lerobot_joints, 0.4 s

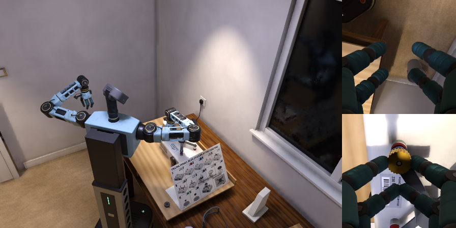R joints 95 78 -103 128 86 -83 90, 372 -287 231, 0 0 -100, 76 -65 0, 20, tips 19 -18 131, 19 19 132, -19 6 127, -19 -4 127. L joints 116 92 -89 125 -75 112 96, 331 372 399, 0 0 -100, 49 87 0, 28, tips 19 22 131, 19 -22 131, -19 -21 131, -19 21 131. Torso joints 761. Base. Camera -1129 -682 1607, 77 20 -60, 27 -96 3
{"right_j1.pos": 94.9, "right_j2.pos": 78.3, "right_j3.pos": -102.6, "right_j4.pos": 127.8, "right_j5.pos": 85.9, "right_j6.pos": -83.2, "right_j7.pos": 90.2, "right_grip.pos": 18, "right_thumb_x.pos": 18.6, "right_thumb_y.pos": -18.0, "right_thumb_z.pos": 130.8, "right_index_x.pos": 18.6, "right_index_y.pos": 18.6, "right_index_z.pos": 131.7, "right_middle_x.pos": -18.6, "right_middle_y.pos": 6.1, "right_middle_z.pos": 127.1, "right_ring_x.pos": -18.6, "right_ring_y.pos": -4.3, "right_ring_z.pos": 126.7, "left_j1.pos": 116.1, "left_j2.pos": 92.1, "left_j3.pos": -89.1, "left_j4.pos": 124.7, "left_j5.pos": -74.8, "left_j6.pos": 112.4, "left_j7.pos": 96.0, "left_grip.pos": 25, "left_thumb_x.pos": 18.6, "left_thumb_y.pos": 22.1, "left_thumb_z.pos": 130.7, "left_index_x.pos": 18.6, "left_index_y.pos": -21.9, "left_index_z.pos": 130.7, "left_middle_x.pos": -18.6, "left_middle_y.pos": -21.3, "left_middle_z.pos": 130.6, "left_ring_x.pos": -18.6, "left_ring_y.pos": 21.5, "left_ring_z.pos": 130.8, "t1.pos": 760.6, "forward.pos": 0.0, "left.pos": 0.0, "turn_left.pos": 0.0}

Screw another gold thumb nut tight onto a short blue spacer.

{"right_j1.pos": 93.7, "right_j2.pos": 78.1, "right_j3.pos": -101.5, "right_j4.pos": 129.1, "right_j5.pos": 85.6, "right_j6.pos": -83.5, "right_j7.pos": 114.7, "right_grip.pos": 5, "right_thumb_x.pos": 18.9, "right_thumb_y.pos": 3.1, "right_thumb_z.pos": 121.7, "right_index_x.pos": 16.6, "right_index_y.pos": -14.3, "right_index_z.pos": 113.7, "right_middle_x.pos": -18.6, "right_middle_y.pos": -11.8, "right_middle_z.pos": 116.2, "right_ring_x.pos": -18.6, "right_ring_y.pos": 12.6, "right_ring_z.pos": 116.7, "left_j1.pos": 116.1, "left_j2.pos": 92.1, "left_j3.pos": -89.1, "left_j4.pos": 124.7, "left_j5.pos": -74.8, "left_j6.pos": 112.4, "left_j7.pos": 96.0, "left_grip.pos": 25, "left_thumb_x.pos": 18.6, "left_thumb_y.pos": 22.4, "left_thumb_z.pos": 130.7, "left_index_x.pos": 18.6, "left_index_y.pos": -22.5, "left_index_z.pos": 130.8, "left_middle_x.pos": -18.6, "left_middle_y.pos": -21.7, "left_middle_z.pos": 130.7, "left_ring_x.pos": -18.6, "left_ring_y.pos": 21.3, "left_ring_z.pos": 130.5, "t1.pos": 760.6, "forward.pos": 0.0, "left.pos": 0.0, "turn_left.pos": 0.0}
